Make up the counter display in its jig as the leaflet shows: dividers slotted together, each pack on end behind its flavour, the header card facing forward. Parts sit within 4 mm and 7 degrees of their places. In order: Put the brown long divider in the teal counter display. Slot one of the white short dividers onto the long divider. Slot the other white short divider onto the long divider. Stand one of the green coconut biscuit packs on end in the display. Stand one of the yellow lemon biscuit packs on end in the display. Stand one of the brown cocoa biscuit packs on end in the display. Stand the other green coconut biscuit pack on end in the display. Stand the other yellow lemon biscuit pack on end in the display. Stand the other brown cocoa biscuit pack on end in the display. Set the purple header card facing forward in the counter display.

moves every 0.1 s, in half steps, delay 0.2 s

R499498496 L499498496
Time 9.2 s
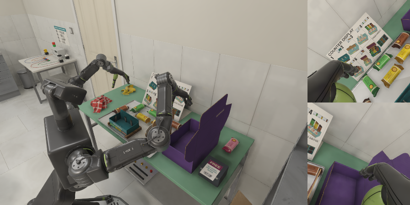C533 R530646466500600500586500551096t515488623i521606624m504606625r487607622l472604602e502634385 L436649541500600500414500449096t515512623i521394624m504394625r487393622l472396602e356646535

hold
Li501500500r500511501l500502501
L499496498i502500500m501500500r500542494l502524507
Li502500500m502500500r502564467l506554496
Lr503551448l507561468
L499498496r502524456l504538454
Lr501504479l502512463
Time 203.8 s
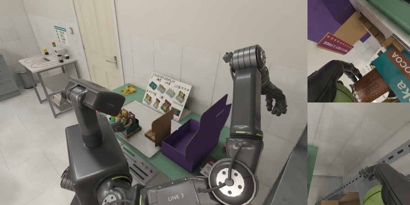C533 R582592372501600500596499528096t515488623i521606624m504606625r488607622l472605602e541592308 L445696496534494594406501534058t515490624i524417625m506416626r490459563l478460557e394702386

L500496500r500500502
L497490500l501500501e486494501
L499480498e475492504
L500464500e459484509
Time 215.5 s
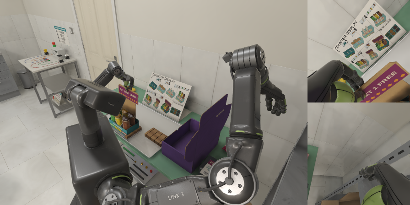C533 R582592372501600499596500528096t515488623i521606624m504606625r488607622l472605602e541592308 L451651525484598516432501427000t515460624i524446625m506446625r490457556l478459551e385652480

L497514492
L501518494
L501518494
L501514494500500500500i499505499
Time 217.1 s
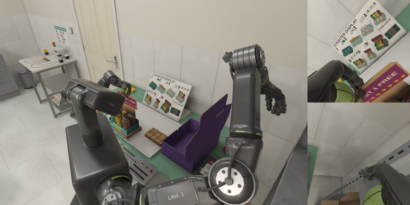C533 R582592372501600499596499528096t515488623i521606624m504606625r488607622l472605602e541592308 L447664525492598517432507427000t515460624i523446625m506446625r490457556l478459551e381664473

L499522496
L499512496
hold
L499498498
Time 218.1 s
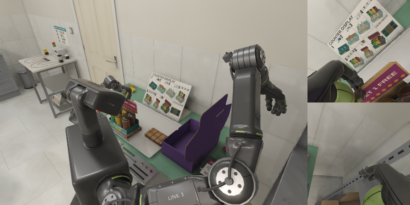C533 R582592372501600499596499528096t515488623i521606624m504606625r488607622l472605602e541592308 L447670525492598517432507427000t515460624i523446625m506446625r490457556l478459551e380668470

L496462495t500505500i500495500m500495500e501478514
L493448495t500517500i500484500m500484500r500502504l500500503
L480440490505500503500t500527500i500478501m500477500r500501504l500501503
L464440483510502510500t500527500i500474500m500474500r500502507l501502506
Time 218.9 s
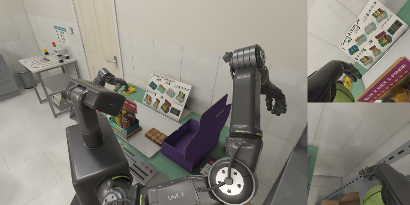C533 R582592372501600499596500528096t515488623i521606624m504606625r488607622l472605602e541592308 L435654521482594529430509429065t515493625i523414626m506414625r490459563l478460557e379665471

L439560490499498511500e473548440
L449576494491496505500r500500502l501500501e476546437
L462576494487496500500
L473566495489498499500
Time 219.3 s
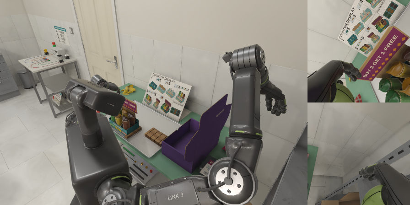C533 R582591372501600499596499528096t515488623i521606624m504606625r488607622l472605602e541592309 L421666519474592529430503428066t515494624i523413626m506413625r490459565l478460559e374676459

L485546497493498498500l500501501
L493526495
hold
L500500497
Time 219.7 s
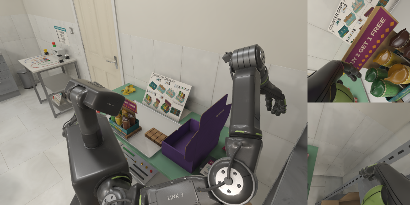C533 R582592372501600499596499528096t515488623i521606624m504606625r488607622l472605602e541592309 L417677519475594523432500427066t515494624i523413626m506413625r490459566l479461560e373681452

hold
hold
L500508497
L502518496
L502526496
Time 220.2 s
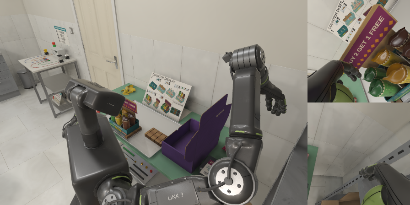C533 R582592372501600499596499528096t515488623i521606624m504606625r488607622l472605602e541592309 L417678519475594523432500427066t515494624i523413626m506413625r490459566l479461560e373682451

L502528496
L503522500
L505510503
L508502507
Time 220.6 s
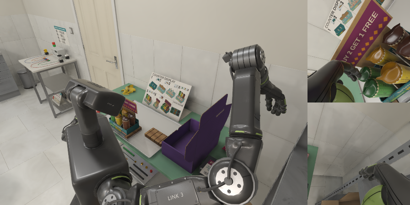C533 R582592372501600499596499528096t515488623i521606624m504606625r488607622l472605602e541592309 L418684519475594523432500427066t515494624i523413626m506413625r490459566l479461560e373684447

L509498508
L509498508
L508498507
L507498505
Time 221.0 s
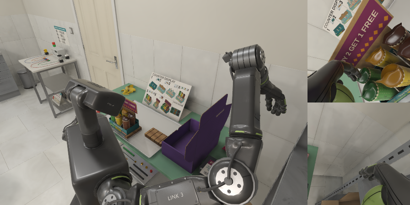C533 R582592372501600499596499528096t515488623i521606624m504606625r488607622l472605602e541592309 L420685521475594523432500427066t515494624i523413626m506413625r490459566l479461560e374684449

L505496503
L503496500
hold
hold
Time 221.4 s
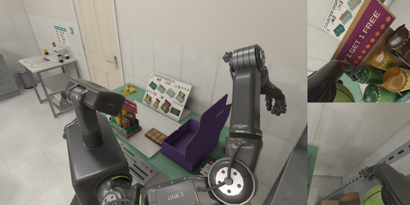C533 R582592372501600499596499528096t515488623i521606624m504606625r488607622l472605602e541592309 L421685522475594523432500427066t515494624i523413626m506413625r490459566l479461560e374683451

hold
L499494496
L498488494
L497472492
L499458488502504499500
L508452481503512495500
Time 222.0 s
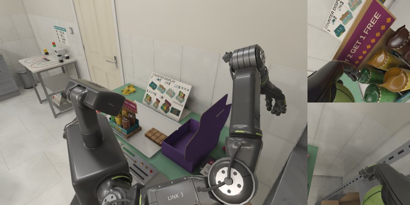C533 R582592372501600499596499528096t515488623i521606624m504606625r488607622l472605602e541592309 L421682522475594524432500427066t515494624i523413626m506413625r490459566l479461560e374683452

L516452475507520489500
L527460466510530484500
L536476459512538480500
L539490456513542477500
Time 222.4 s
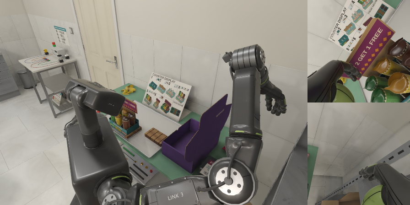C533 R582592372501600499596499528096t515488623i521606624m504606625r488607622l472605602e541592309 L425673517486594531422509438066t515494624i523413626m506413625r490459566l479461560e375683452

L539498456513542477500
L533506464511534481500
L525514473507526487500
L515516483504516492500
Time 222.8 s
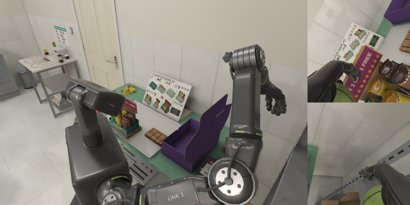C533 R582592372501600499596499528096t515488623i521606624m504606625r488607622l472605602e541592309 L434672509511591540410527465066t515494624i523413626m506413625r490459566l479461560e379692444

L507512492502508496500
L502506496
hold
L499498498
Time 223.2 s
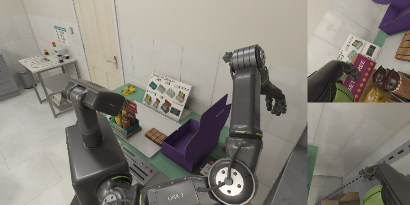C533 R582592372501600499596499528096t515488623i521606624m504606625r488607622l472605602e541592309 L436675507518589541409531473066t515494624i523413626m506413625r490459566l479461560e381695440

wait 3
L499508496
L498520491
L498530491
L501530494
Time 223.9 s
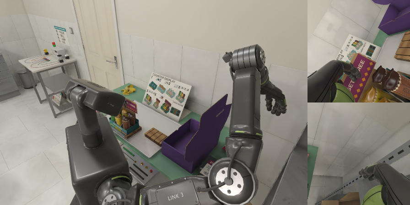C533 R582592372501600499596499528096t515488623i521606624m504606625r488607622l472605602e541592309 L436677507518590541409531473066t515494624i523413626m506413625r490459566l479461560e381696438

L504522499
L505510503
L508502507
L509498508
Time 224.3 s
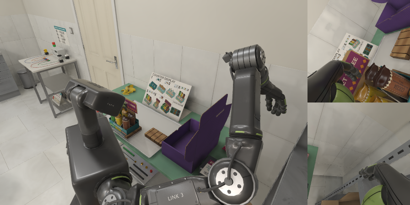C533 R582592372501600499596499528096t515488623i521606624m504606625r488607622l472605602e541592309 L437683506518590541409531473066t515494624i523413626m506413625r490459566l479461560e382698434

L509498508
L509498508
L508498507
L504498505
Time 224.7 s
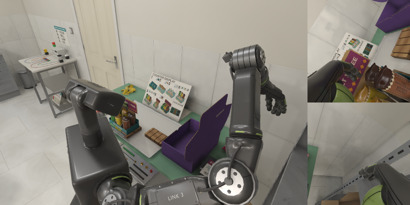C533 R582592372501600499596499528096t515488623i521606624m504606625r488607622l472605602e541592309 L439683508518590541409531472066t515494624i523413626m506413625r490459566l479461560e383698437

L501498502
hold
hold
L502498499
